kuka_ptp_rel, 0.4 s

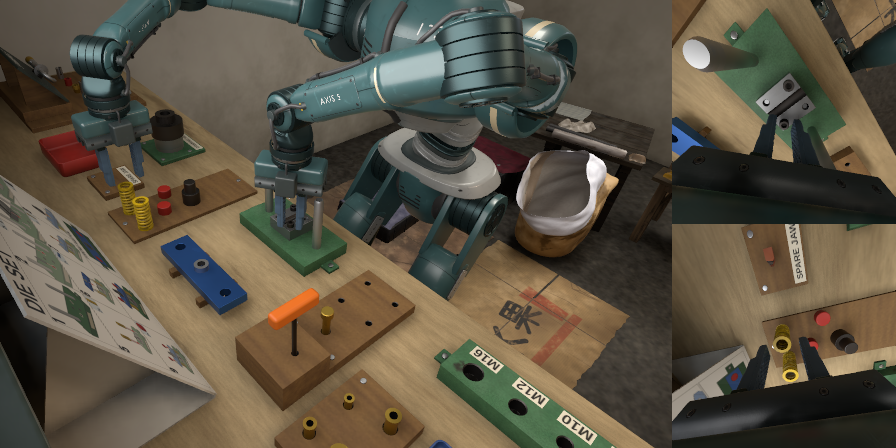R joints 101 37 -110 78 -78 79 -53, 551 -234 89, 0 0 -100, -100 -1 0, 42. L joints 112 14 -120 109 104 -61 124, 375 24 61, 0 0 -100, -62 79 0, 22. Torso joints 351. Base. Camera 796 547 573, -57 -55 -61, -74 67 7

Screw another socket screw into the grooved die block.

R: PTP_REL {A1 -0.04, A2 0.01, A3 -0.02, A4 0.03, A5 -0.03, A6 -0.06, A7 0.02}
L: PTP_REL {A1 -0.12, A2 -0.05, A3 -0.04, A4 0.27, A5 -0.51, A6 0.25, A7 2.29}
L: GRIP(0.0)
